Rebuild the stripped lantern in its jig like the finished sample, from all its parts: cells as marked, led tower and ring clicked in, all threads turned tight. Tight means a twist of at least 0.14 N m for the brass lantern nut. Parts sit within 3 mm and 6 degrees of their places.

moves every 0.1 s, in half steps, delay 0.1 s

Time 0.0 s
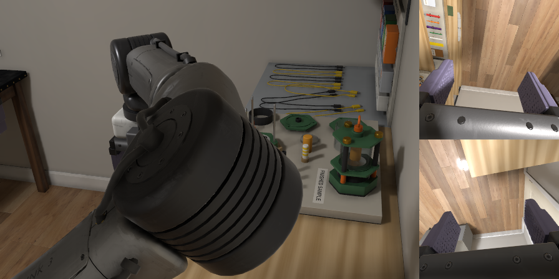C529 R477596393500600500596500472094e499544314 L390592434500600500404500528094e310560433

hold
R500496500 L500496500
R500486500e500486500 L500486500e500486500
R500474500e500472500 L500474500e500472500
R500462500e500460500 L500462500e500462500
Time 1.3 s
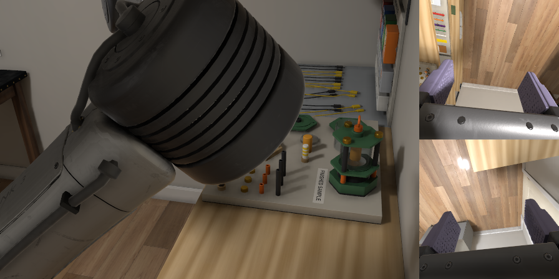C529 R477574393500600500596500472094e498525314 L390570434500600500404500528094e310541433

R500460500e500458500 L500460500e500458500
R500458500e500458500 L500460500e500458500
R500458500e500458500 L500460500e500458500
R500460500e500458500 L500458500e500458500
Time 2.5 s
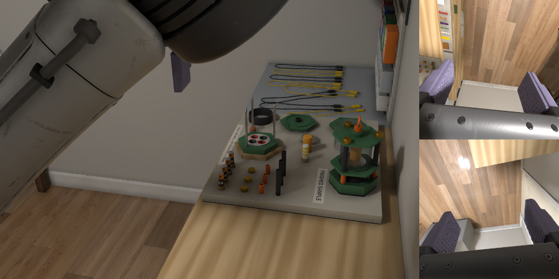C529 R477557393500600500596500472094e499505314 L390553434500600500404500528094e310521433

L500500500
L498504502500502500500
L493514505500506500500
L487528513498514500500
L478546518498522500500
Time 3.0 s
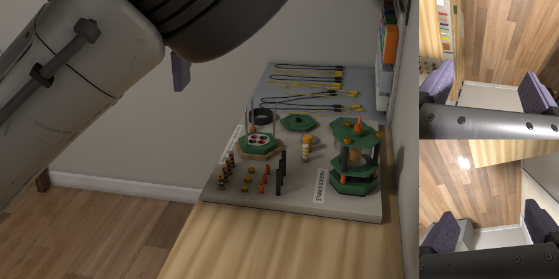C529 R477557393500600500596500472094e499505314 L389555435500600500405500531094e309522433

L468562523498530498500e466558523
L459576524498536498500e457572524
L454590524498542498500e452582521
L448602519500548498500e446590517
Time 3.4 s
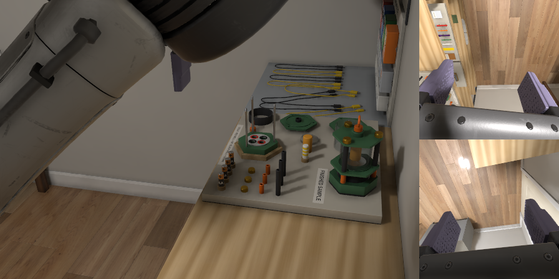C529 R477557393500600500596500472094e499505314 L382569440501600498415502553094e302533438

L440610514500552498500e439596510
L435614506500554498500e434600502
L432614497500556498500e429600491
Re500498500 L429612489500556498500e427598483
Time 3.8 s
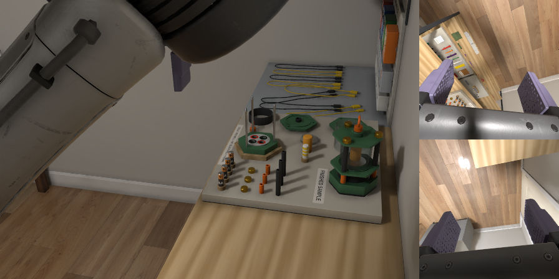C529 R477557393500600500596500472094e499506314 L369592442502600498441503581094e289554440

L428608481502556500500e426594473
Re502494502 L430598473502554500500e429580465
L433592467502552500500e435570462
L435578466502548500500e438562458
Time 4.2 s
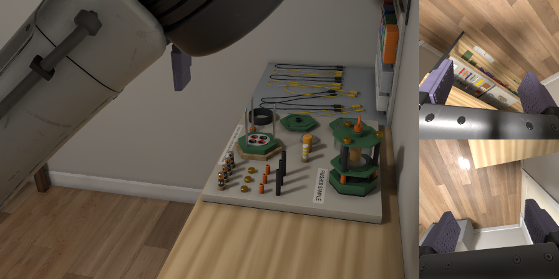C529 R477557393500600500596500472094e499505314 L354615437502600498478502598094e274573435

L443562466502544500500e446546459
L453552467502538502500e455536464
L461540470502530502500e465526468
L470528477502522502500e472518475
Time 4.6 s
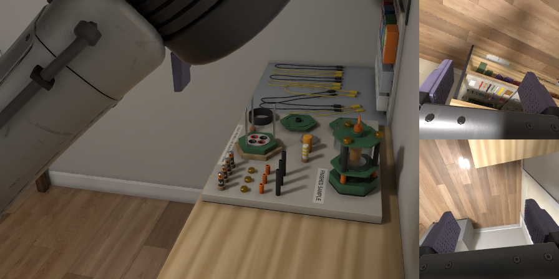C529 R477557392500600500596500472094e499506314 L343628430501600499509501600094e262584426

L479518484502514502500e481508484
L491508493500508500500e491506491
hold
L500500500
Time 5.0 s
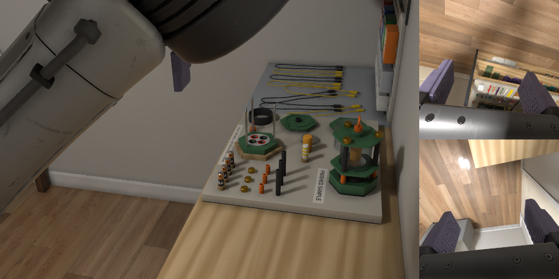C529 R477557393500600500596500472094e499506314 L339631427500600500518500598094e257586422

hold
hold
R500524498500496500500
R500552498500492500500
R498582496500486500500
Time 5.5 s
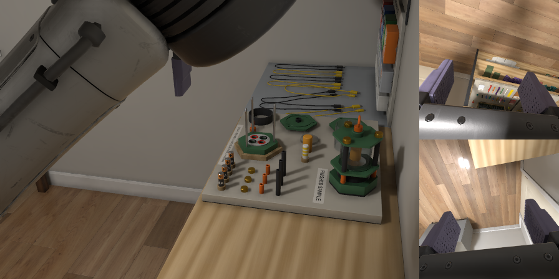C529 R477560392500600500596500474094e499506314 L339631427500600500518500598094e257587422

R497600494500482500500
R497608494500482500500
R499606494500482500500
R498584496500484500500
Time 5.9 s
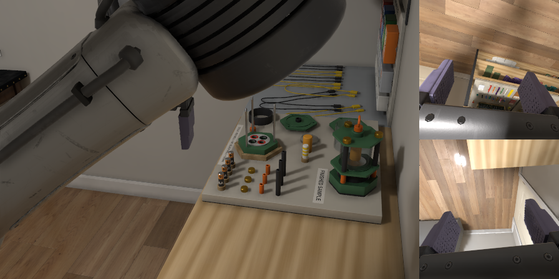C529 R476581391500600500599500486094e504513317 L339631427500600500518500598094e257587422

R500558496500490500500
R500528498
R500508498500498500500
R500500500
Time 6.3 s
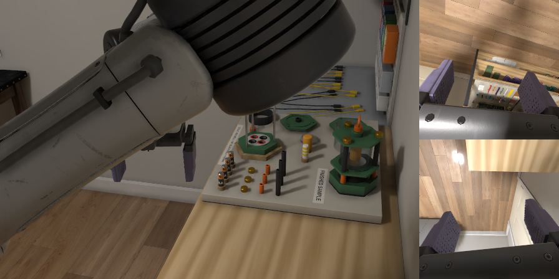C529 R476592391500600500600500492094e507517320 L339631427500600500518500598094e257587422

hold
hold
B502500498
B506500494
B511500488
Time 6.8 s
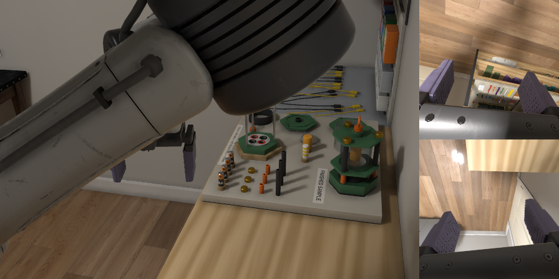C529 R476592391500600500600500492094e507517321 L339631427500600500518500598094e257587422

B515500483
B519500479
B524501475
B529502470
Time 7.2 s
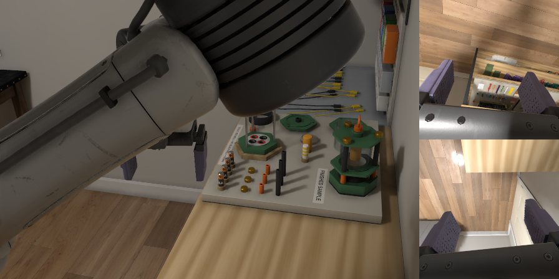C529 R481592391500600500599500488094e508517320 L346631434500600500523500597094e264587433

B533502466
B537503462
B541505458
B546507454
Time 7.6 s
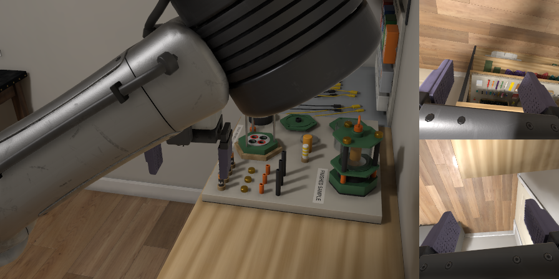C529 R491592393500600500598500478094e511517319 L360631449500600500532500595094e278587456

B550509451
B554512448
B557515445
B560517442
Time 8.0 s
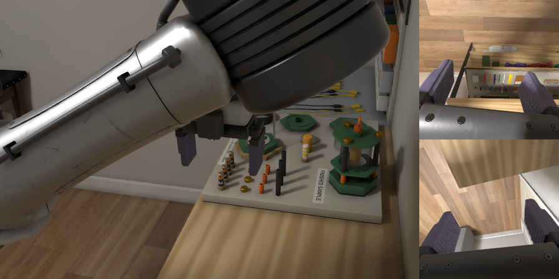C529 R502592396500600500593500464094e512517320 L381631470500600500546500589094e301587489

B563521440
B564526438
R498500502 B565529437
B566533435
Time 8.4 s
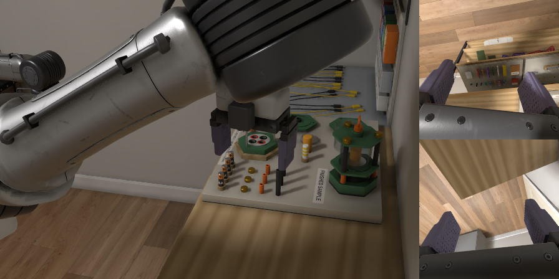C529 R514592401500600500586500448094e510517324 L408631495500600500560500580094e333587527

B565537434
B564540434
B562543434
B560547434
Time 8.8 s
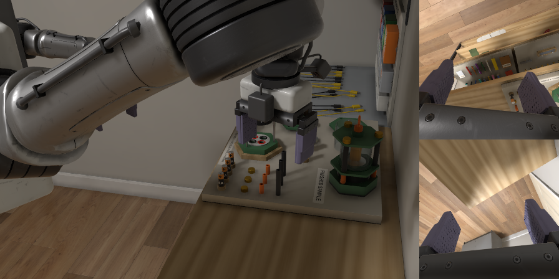C529 R523592406500600500574500433094e504517332 L437631520500600500575500566094e369587565

B557549434
B554551435
B550552436
B545552438
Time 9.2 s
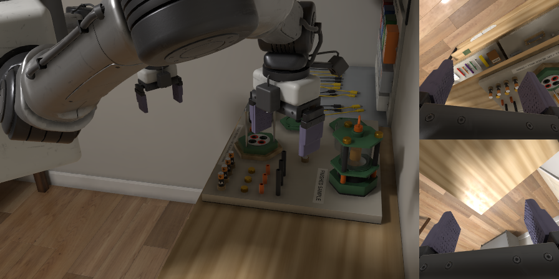C529 R527592412500600500560500420094e494517343 L465631540500600500586500551094e407587599

B540552441
R498500498500500500500 B536551443
B533550445
B529548447
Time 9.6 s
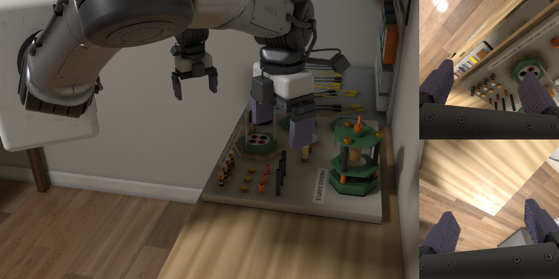C529 R526592419500600500544500410094e481517356 L487631556500600500594500535094e441587623

B524545450
R500500500 B520542454
B517538458
B515535462
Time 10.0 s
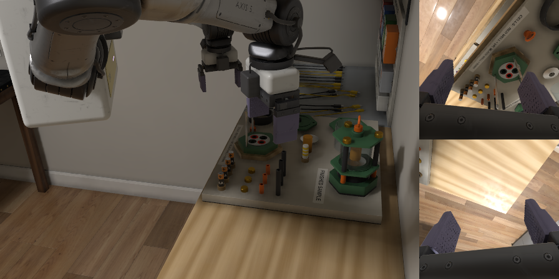C529 R522592424500600500531500405094e468518369 L504631565500600500598500520094e469587639

B512531466
B509527470
B507523474
B505519479
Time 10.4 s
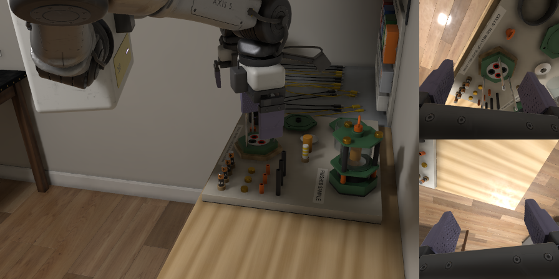C529 R518592428500600500520500402094e459517379 L515631570500600500600500510094e487587647

B504515483
B503510488
B502506493
hold
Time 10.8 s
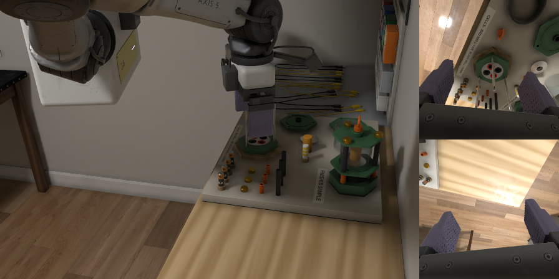C529 R515592430500600500515500401094e454517384 L520631572500600500600500505094e496587650

hold
hold
hold
hold
